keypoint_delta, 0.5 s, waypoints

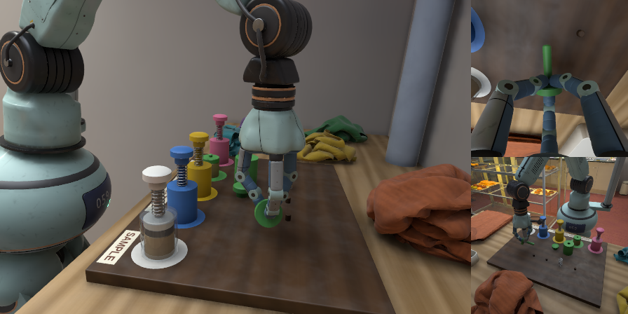R 60 216 438, 4 100 1, 90 -3 -44, 9, tips 0 -10 145, 8 4 146, -15 9 146. Base. Camera 297, 1 31 95, 100 -4 0

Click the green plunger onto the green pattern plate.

R501504485511499500488500497t500506497i489497494m511494495 B500500500
